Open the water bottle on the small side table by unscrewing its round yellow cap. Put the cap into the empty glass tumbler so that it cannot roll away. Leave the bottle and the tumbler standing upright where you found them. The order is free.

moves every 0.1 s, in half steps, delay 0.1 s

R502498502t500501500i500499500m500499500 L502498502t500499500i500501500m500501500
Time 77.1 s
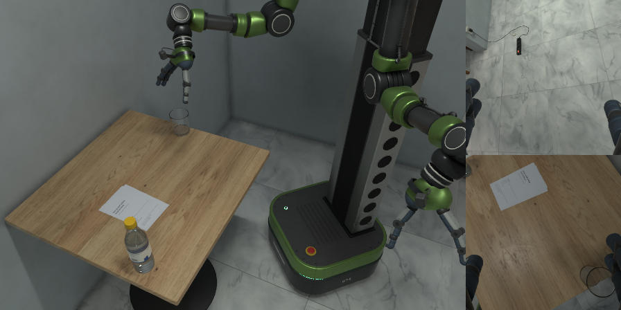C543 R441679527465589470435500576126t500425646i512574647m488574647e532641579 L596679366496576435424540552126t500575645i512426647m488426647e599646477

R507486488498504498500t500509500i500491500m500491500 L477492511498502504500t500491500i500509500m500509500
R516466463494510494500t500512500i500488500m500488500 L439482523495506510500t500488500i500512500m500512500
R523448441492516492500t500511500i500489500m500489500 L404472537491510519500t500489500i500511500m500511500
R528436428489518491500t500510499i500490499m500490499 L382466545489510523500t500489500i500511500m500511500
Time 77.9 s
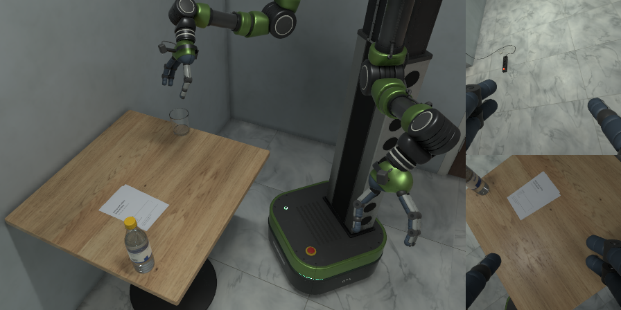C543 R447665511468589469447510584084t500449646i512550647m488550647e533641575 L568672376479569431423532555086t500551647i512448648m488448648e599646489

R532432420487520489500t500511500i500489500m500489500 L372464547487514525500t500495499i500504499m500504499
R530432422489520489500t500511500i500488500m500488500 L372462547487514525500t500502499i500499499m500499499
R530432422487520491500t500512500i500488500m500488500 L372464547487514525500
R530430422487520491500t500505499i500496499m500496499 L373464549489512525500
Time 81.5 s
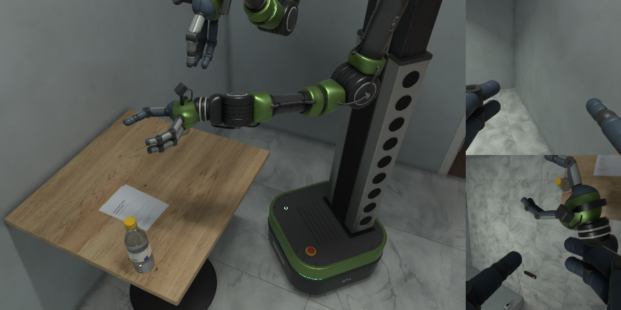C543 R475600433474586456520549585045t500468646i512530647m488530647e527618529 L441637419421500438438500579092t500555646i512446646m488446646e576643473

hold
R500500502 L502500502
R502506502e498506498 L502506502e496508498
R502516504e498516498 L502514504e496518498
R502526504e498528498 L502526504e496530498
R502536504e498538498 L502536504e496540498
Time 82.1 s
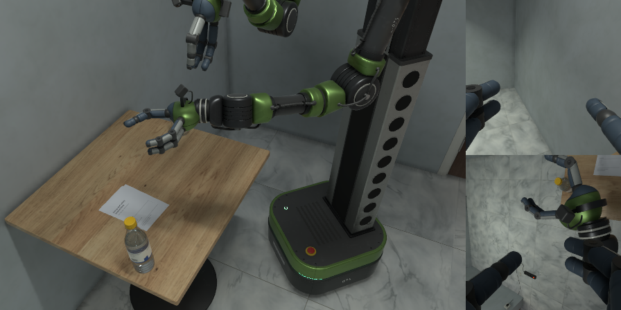C543 R475602433474586456520549585045t500468646i512530647m488530647e527620529 L441640419421500438438500579092t500555646i512446646m488446646e576646473

R500548504e498548500 L502548504e496548498
R500558504e500556502 L500558502e496554498
R502568504e500562504 L500568502e498556498
R502568504e500562504 L500566502e496558498
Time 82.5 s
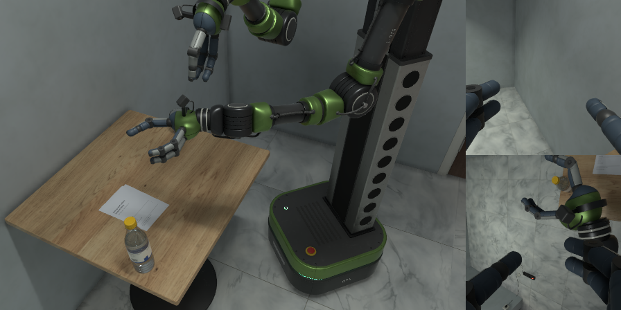C543 R475610433474586456520549585045t500468646i512530647m488530647e527625529 L441647419421500438438500579092t500555646i512446646m488446646e576651473

R502564504e500560502 L502562504e498558498
R502558504e498558500 L502556504e498558498
R502556504e498556498 L502556504e498558498
R502556504e498556498 L502556504e498558498
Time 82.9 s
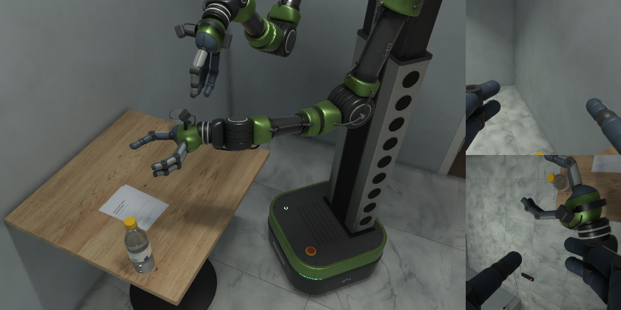C543 R475620433474586456520549585045t500468646i512530647m488530647e528635529 L441657419421500438438500579092t500555646i512446646m488446646e576660473

R502558502e498558500 L502556504e498558498
R502556502e498556498 L502556502e496558498
R502558502e498558500 L502556502e496558498
R502556504e498556498 L502554502e496558498
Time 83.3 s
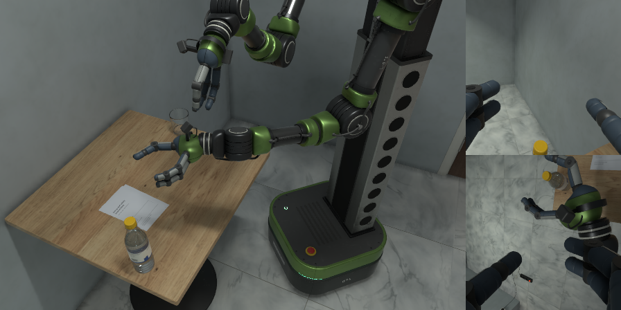C543 R475630433474586456520549585045t500468646i512530647m488530647e528647529 L442668419421500438438500579092t500555646i512446646m488446646e576672473

R502558504e498558500 L500556504e496558498
R500556504e498556500 L500556504e496558498
R500554504e498556498 L500554504e496558498
R500556504e498556498 L502556502e498558498
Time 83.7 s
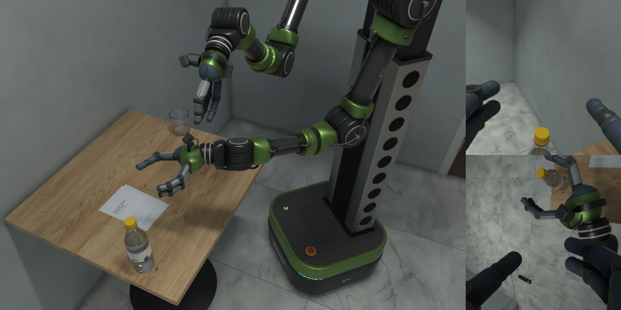C543 R475638433474586456520549585045t500468646i512530647m488530647e528654529 L441675419421500438438500579092t500555646i512446646m488446646e576679473

R502558504e498558500 L502558502e498558498
R502556504e498558500 L502556502e498558498
R502556502e498558500 L502556502e498558498
R502556502e498556498 L502556504e498558498
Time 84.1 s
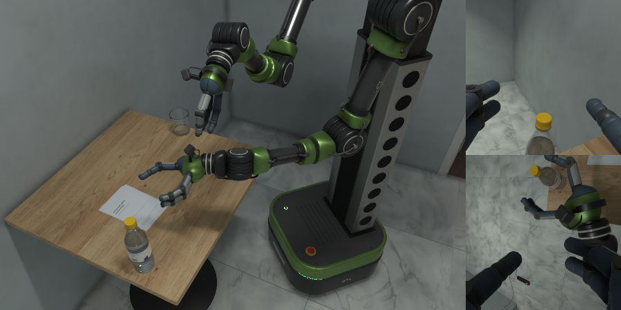C543 R475647433474586456520549585045t500468646i512530647m488530647e528663529 L441685419421500438438500579092t500555646i512446646m488446646e576688473

R502556502e498556500 L502556504e498558498
R502556504e498556500 L500556504e498556498
R502554504e498556500 L500554502e496556498
R500554504e498556500 L500554502e496556498
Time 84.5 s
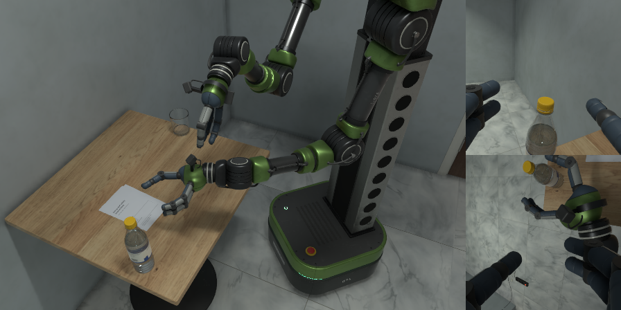C543 R475657433474586456520549585045t500468646i512530647m488530647e528674529 L441695419421500438438500579092t500555646i512446646m488446646e576699473

R500554504e498556498 L502554502e498556498
R500554502e498556498 L502554502e498556498
R502556502e498556498 L502554502e498556498
R502554502e498556498 L502554502e498556498
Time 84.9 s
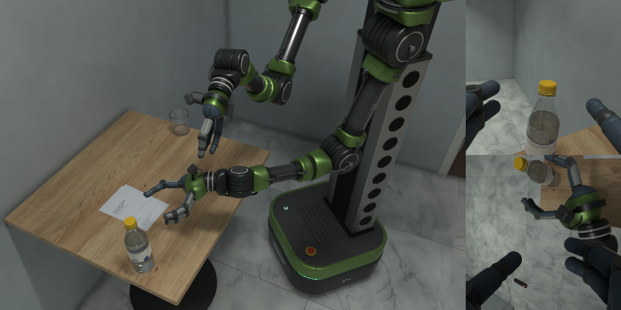C543 R475665433474586456520549585045t500468646i512530647m488530647e528680529 L441702419421500438438500579092t500555646i512446646m488446646e576706473

R502550504e498554498 L502550504e498556498
R502542504e496550494 L500542504e496556498
R502532504e496540494 L500532504e496544498
R502520502e496526496 L500520502e496530498
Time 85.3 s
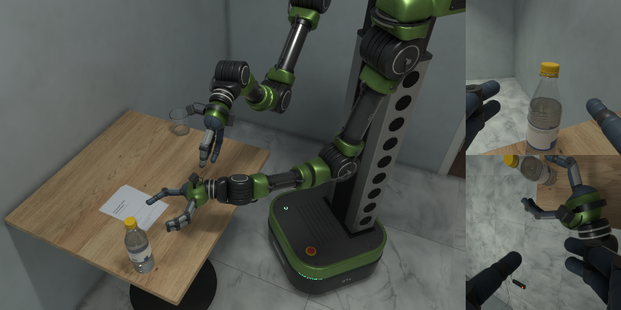C543 R475674433474586456520549585045t500468646i512530647m488530647e527691529 L441711419421500438438500579092t500555646i512446646m488446646e576717473

hold
hold
hold
R500500504
hold
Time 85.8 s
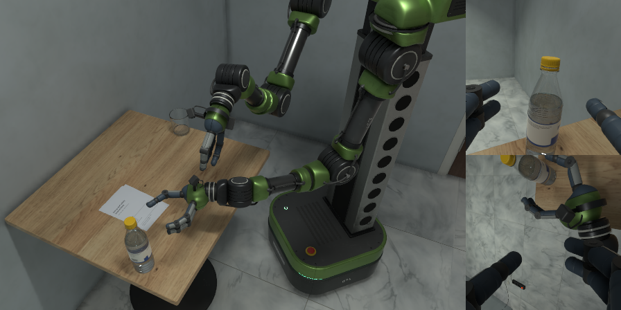C543 R475675433474586456520550585045t500468646i512530647m488530647e527692529 L441712419421500438438500579092t500555646i512446646m488446646e576718473

hold
hold
L475530487
L446560471
L421584452
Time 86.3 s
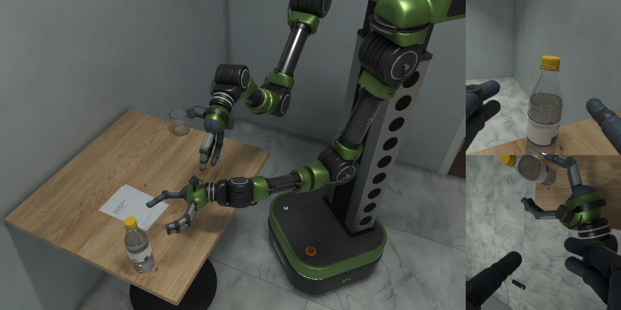C543 R475675433474586456520549585045t500468646i512530647m488530647e527692529 L441713419421500439439500579092t500555646i512446646m488446646e575718473

L407586443
L402576435
L404562433
L414544437
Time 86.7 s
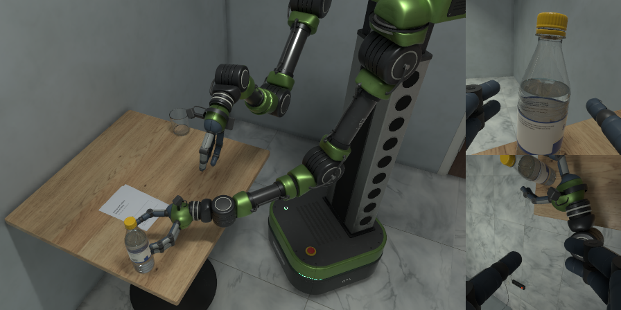C543 R475675433474586456520549585045t500468646i512530647m488530647e527692529 L425728409421500439439500579092t500555646i512446646m488446646e555709463

L431530446
L456514464
hold
hold
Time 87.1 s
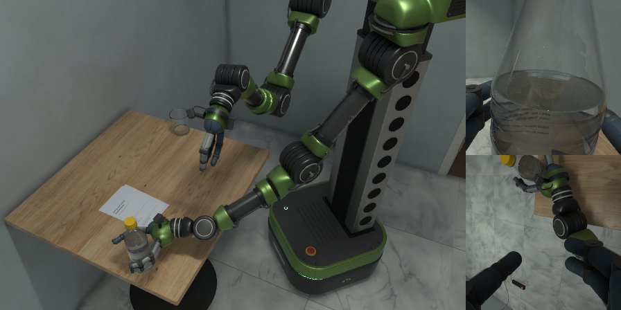C543 R475675433474586456520549585045t500468646i512530647m488530647e527692529 L414733401421499439439500579092t500555646i512446646m488446646e540696455

hold
hold
hold
hold
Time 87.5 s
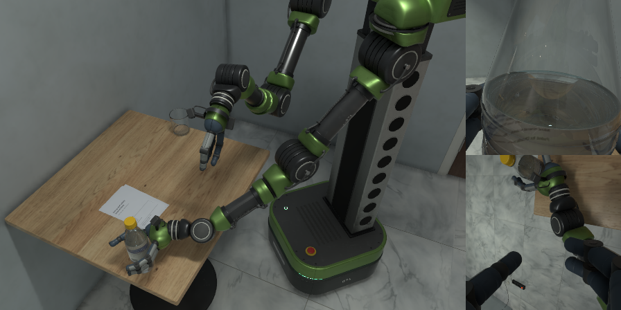C543 R475675433474586456520549585045t500468646i512530647m488530647e527692529 L414733400421500438438500579092t500555646i512446646m488446646e539695455

hold
hold
L504494504
hold
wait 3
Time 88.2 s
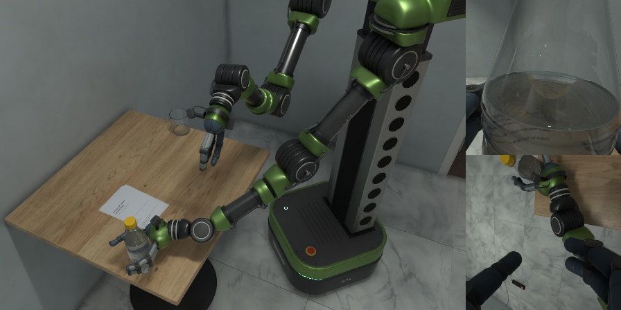C543 R475675433474586456520549585045t500468646i512530647m488530647e527692529 L414733400421500438438500579092t500555646i512446646m488446646e540696455

Lt500480500i500519500m500519500
Lt500469501i500522502m500522502
Lt500467499i500527498m500527498
Lt500467494i500526495m500526495
Lt500469491i500526493m500526493
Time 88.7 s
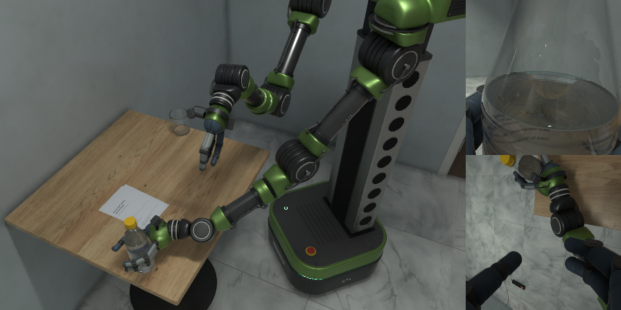C543 R475675433474586456520549585045t500468646i512530647m488530647e527692529 L414733400421500438438500579039t500525646i512470647m488470647e540696455

Lt500472490i500524491m500524491
Lt500474488i500523489m500523489
Lt500475485i500522487m500522487
Lt500474483i500520486m500520486
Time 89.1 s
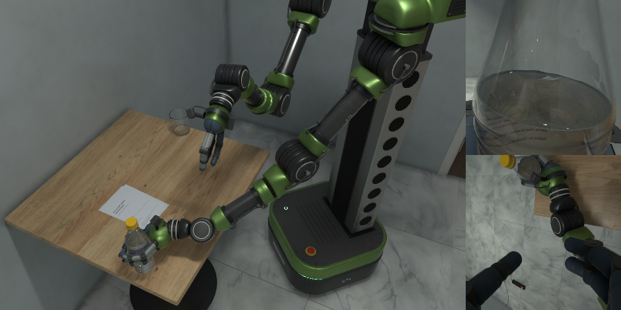C543 R475675433474586456520549585045t500468646i512530647m488530647e527692529 L414733400421500438438500579000t500503640i512492639m488492639e540696455

Lt500474481i500520485m500520485
Lt500474480i500519485m500519485
Lt500474480i500519485m500519485
Lt500474480i500519485m500519485
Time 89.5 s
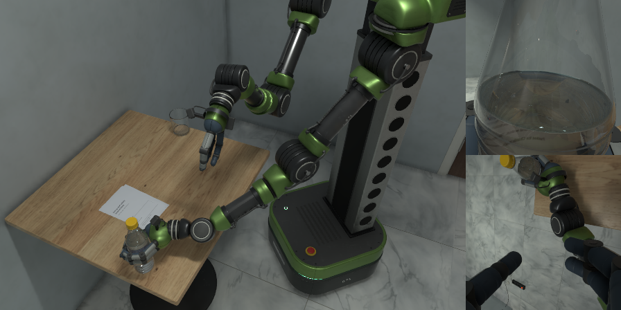C543 R475675433474586456520549585045t500468646i512530647m488530647e527692529 L414733400421500438438500579000t500501638i512497634m488497634e540696455

hold
R502500502 L504494504
R498512496 L506476504
R493524488 L512452503
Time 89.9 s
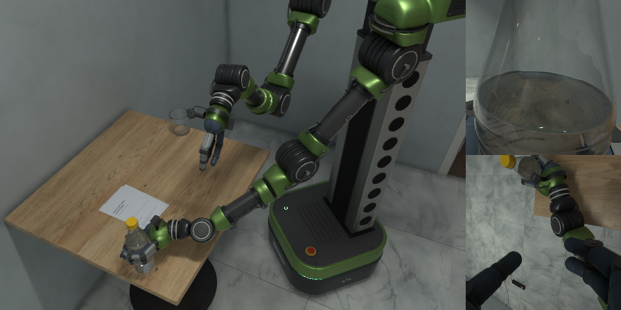C543 R475675433474586456520550585045t500468646i512530647m488530647e527693529 L414733400421500438438500579000t500500638i512497633m488497633e540696455

R491534484 L526430501496500502500
R491538484 L548422501494498504500
R491538484 L582432501486498509500
R491538482 L608446502477498513500
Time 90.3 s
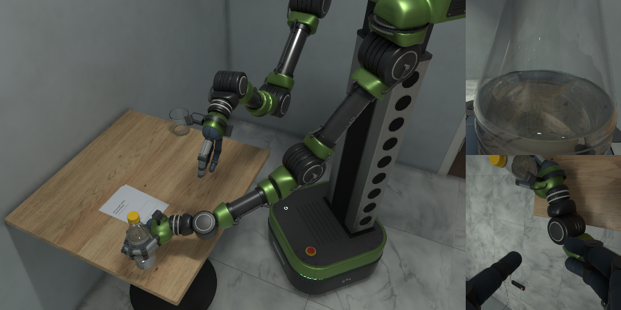C543 R473680430474586456520549585045t500468646i512530647m488530647e528693529 L418724400421498438438500579000t500500638i512497633m488497633e551705459

R491536482 L620468503467498518500
R491536482 L618482506461498522500
R489536485 L608494506457500524500
R489538485 L597498507455502524500
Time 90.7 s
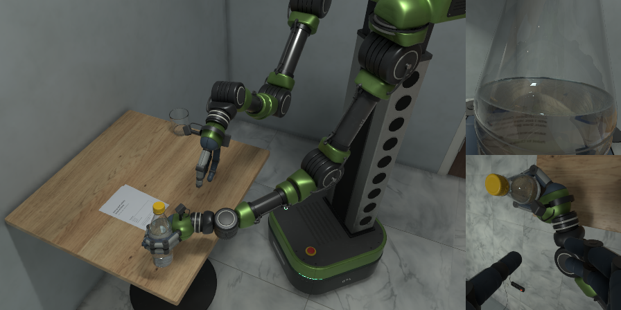C543 R472686427474586456520549585045t500468646i512530647m488530647e528693529 L436719401423481440437508578000t500500638i512497633m488497633e566714464

R489538485 L584502505453504525500
R489536485 L572500504455502524500
R493526488 L550500503467502518500
hold
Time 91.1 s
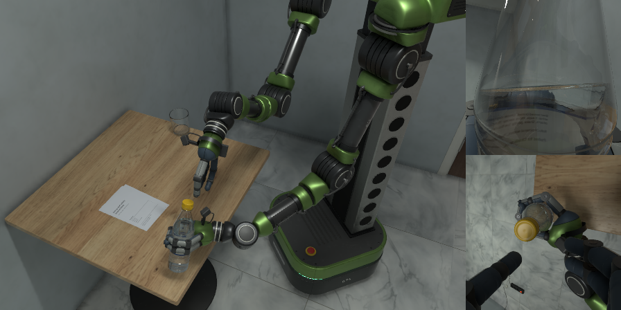C543 R470692425474586456520549585045t500468646i512530647m488530647e528693530 L448719401425461447437517576000t500500638i512497633m488497633e570715464

hold
L504496502496500502500
hold
hold
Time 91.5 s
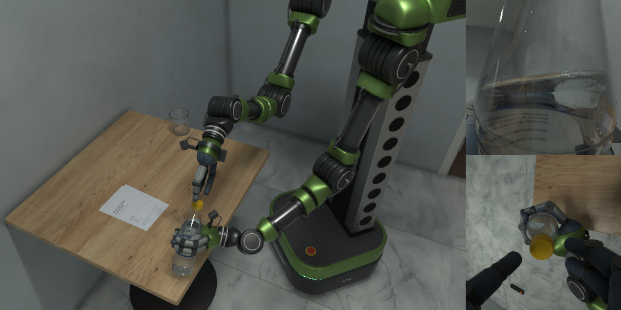C543 R469694424474586456520549585045t500468646i512530647m488530647e528693530 L451719402427453451437521575000t500500638i512497633m488497633e571715463

hold
hold
hold
R502496506
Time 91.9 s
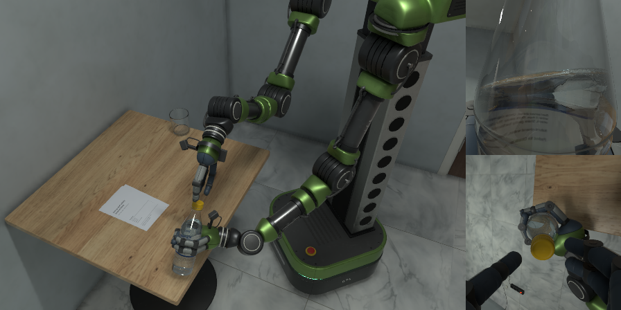C543 R470694424474586456520549585045t500468646i512530647m488530647e528693530 L451719401427452451437521575000t500500638i512497633m488497633e571715463

hold
R502496506
hold
R502496504
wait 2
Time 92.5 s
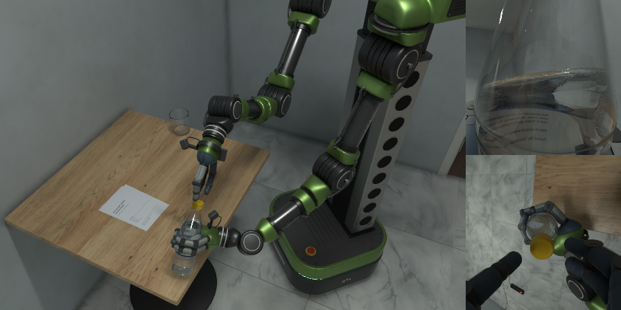C543 R470694424474586456520549585045t500468646i512530647m488530647e528694530 L451719401427452451437521575000t500500638i512497633m488497633e570715463

R500508496 L500494504500498498500
R497518490
R495530484 L500494504498498496500
R493532484 L500494502
R493524488
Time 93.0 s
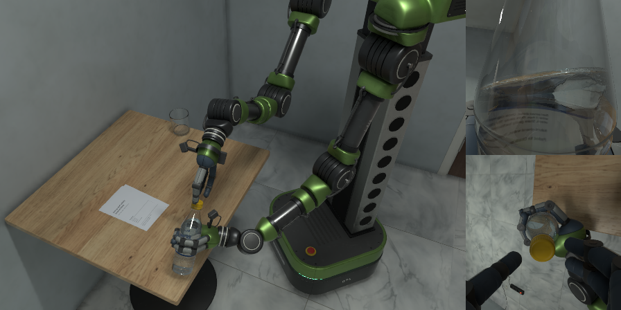C543 R469696423474586456520549585045t500468646i512530647m488530647e528693529 L451719402427453451436521574000t500500638i512497633m488497633e571715464

R494514496 L500496502498500498500
L502496502
hold
hold
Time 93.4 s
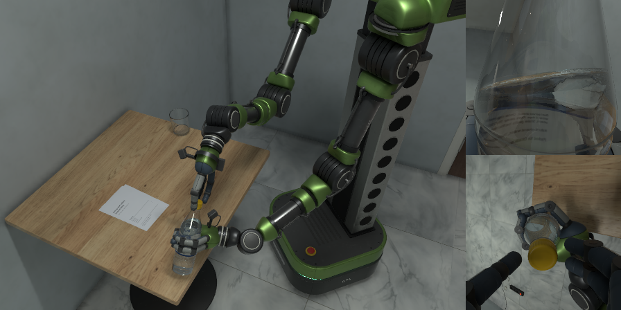C543 R468699421474586456520549585045t500468646i512530647m488530647e527693529 L451719402427453451436523574000t500500638i512497633m488497633e571715464

R500498502
hold
hold
Rt500504500i500496500m500496500
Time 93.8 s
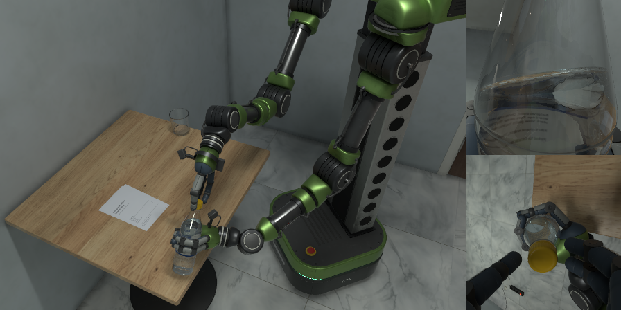C543 R468700421474586456520549585045t500468646i512530647m488530647e527693529 L451719402427453451436523574000t500500638i512497633m488497633e571715464

Rt500505500i500495500m500495500
Rt500505500i500495500m500495500
Rt500505500i500495500m500495500
Rt500505500i500495500m500495500
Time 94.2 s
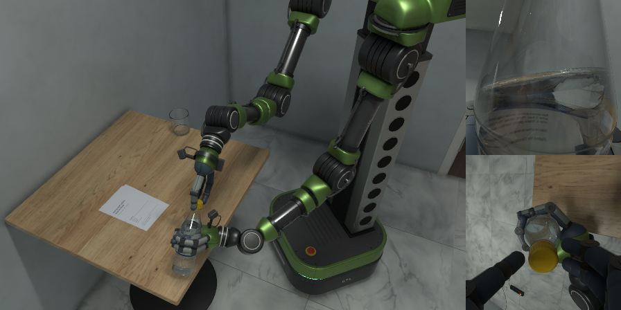C543 R468699421474586456520549585036t500473646i512526647m488526647e527693529 L451719402427453451436523574000t500500638i512497633m488497633e571715464

Rt500505500i500495500m500495500
Rt500505500i500495500m500495500
Rt500505500i500495500m500495500
Rt500500499i500495500m500495500
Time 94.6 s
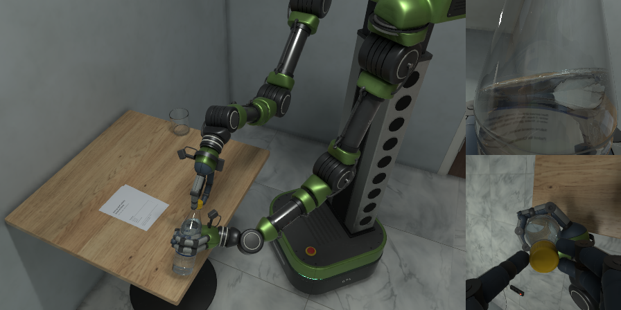C543 R468699421474586456520549585027t500477646i512521647m488521647e527693529 L451719402427453451436523574000t500500638i512497633m488497633e571715464

Rt500502499i500499499m500499499
Rt500516494i500489496m500489496
Rt500531486i500480491m500479491
Rt500538478i500472486m500471486 L500496502
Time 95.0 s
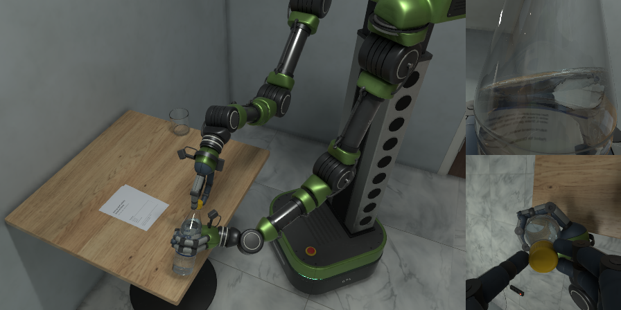C543 R468700421474586456520549585023t500479645i512519646m488519646e527693529 L451719402427453451436523574000t500500638i512497633m488497633e571715464

Rt500535479
Rt500534480i500471486m500470486
Rt500533481
hold
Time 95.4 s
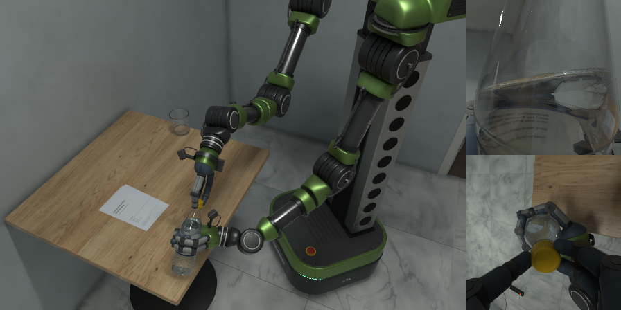C543 R468700421474586456520549585021t500482644i512519646m488519646e527693529 L451719402427453451436523574000t500500638i512497633m488497633e571715464

hold
R503498510504486508500
R501502516507472514500
R499504522511462519500
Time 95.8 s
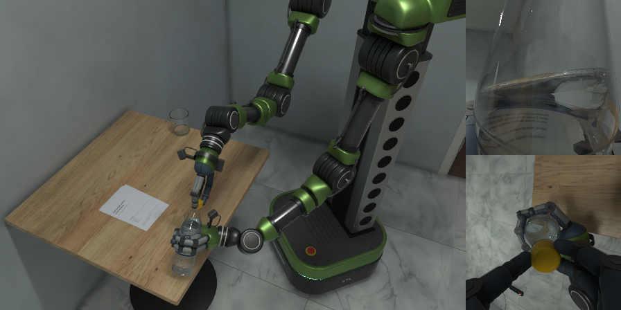C543 R468700421474586456519549585021t500481644i512519646m488519646e527693529 L451719402427453451436523573000t500500638i512497633m488497633e571715464

R497504522511456523500
R495500518513454525500
R493498514513452525500
R493496510515452525500
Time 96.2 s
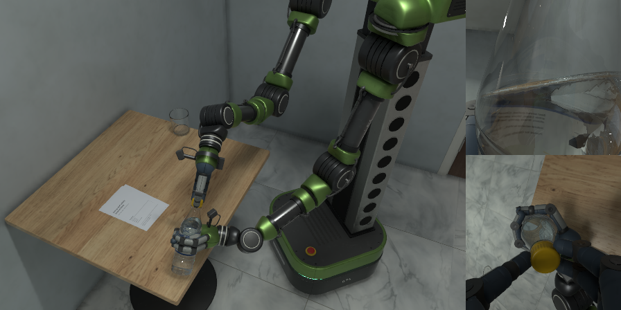C543 R467701423474586456496545589020t500481644i512519646m488519646e525693531 L451719402427453450435523572000t500500637i512498633m488497633e571716464

R494494506515452525500 Lt500479491i500517488
R496492502515450525500 L502496500500506500500t500480491
R500490496515450525500 Lt500480491i500517489
R504488492516450527500 Lt500477487i500516490
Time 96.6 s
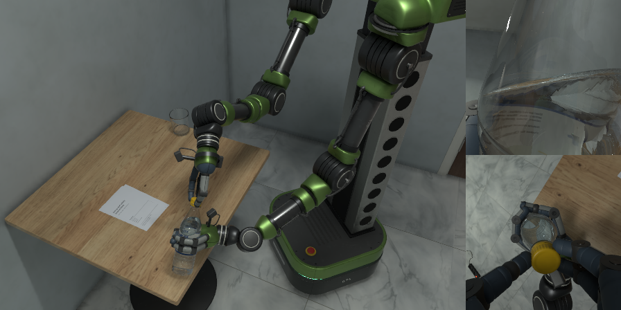C543 R467701423474586456466535587020t500482644i512518646m488519647e521689529 L451719402428453449434523571000t500501640i512499632m488498633e571716464

R509488487515452525500 Lt500476485i500515491
R509490489511464519500
Rt500532482m500469484
Rt500528486i500476489m500472487
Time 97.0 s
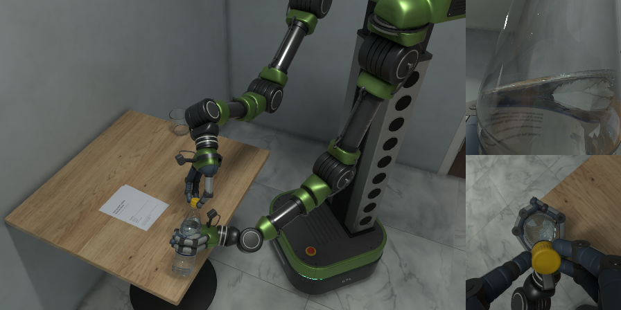C543 R467700421474586456444524580020t500482644i512518646m488520647e519685526 L451719401427453450435522573000t500500640i512499633m488498633e571715464

Rt500526488i500477490m500474488
Rt500529485i500475488m500471486
R502496502500498500500t500532482i500472486m500469484
hold
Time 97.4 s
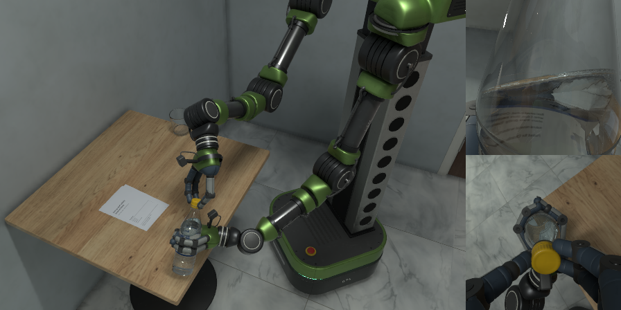C543 R467700421474586456442522578020t500481644i512518646m488520647e519685526 L451719401427453451436522574000t500500640i512499633m488498633e571715464

Ri500472487
R502496504500494504500
R502496504511464519500
R502496504522428537500
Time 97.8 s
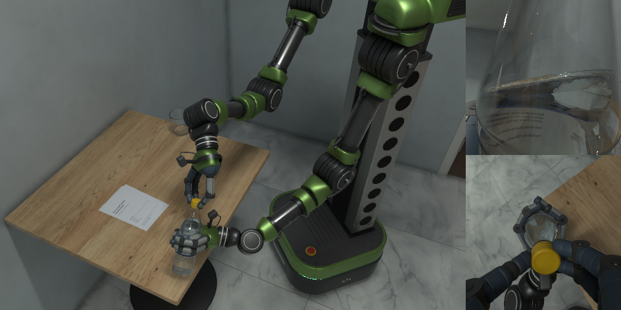C543 R467700421474586456441522578020t500482644i512517646m488520646e519684526 L451719401426453451437522574000t500500640i512499633m488498633e571715464

R502494502531400550500
R502494502533384556500
R504494502535378560500
R504494504537376560500
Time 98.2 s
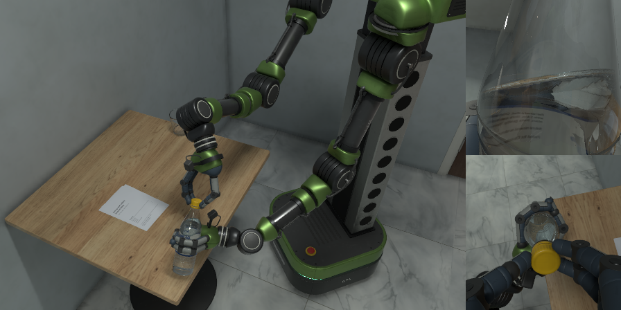C543 R467700421473586457412496547020t500481644i512517645m488520646e515676521 L451719401427453451436523574000t500500640i512499633m488498633e571715464

R506494504537376560500
R504494506539376560500
R504494506539376560500
R506496506539376562500
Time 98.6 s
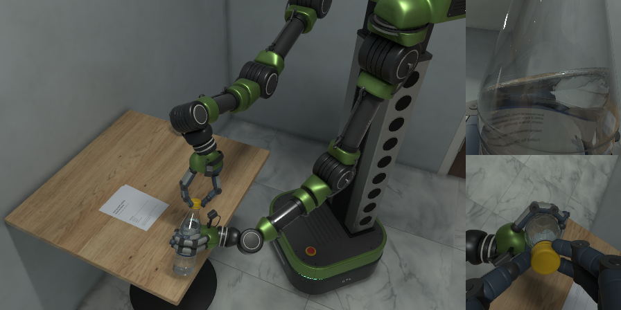C543 R467699420473585455413458473020t500481644i512517645m488519646e514657512 L451719401427453451436522574000t500500640i512499633m488498633e571715464

R506496506539378562500
R506496506542378564500
R504496508542378564500
R504496508542378564500
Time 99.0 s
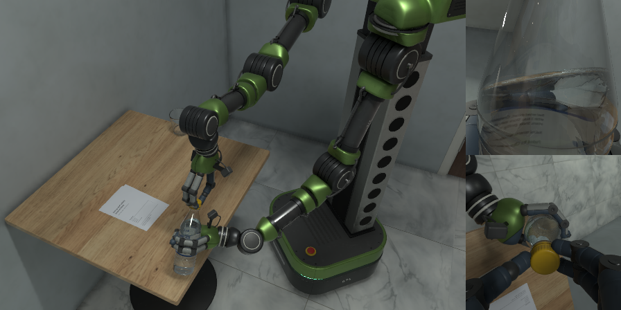C543 R467699420474585455466448422020t500481644i512516645m488519646e519652507 L451719401426453451436522574000t500500640i512498633m488498632e571715464

R504496508540378564500
R504498506540378564500
R504498506540378566500t500534482i500475488
R504496506540378566500
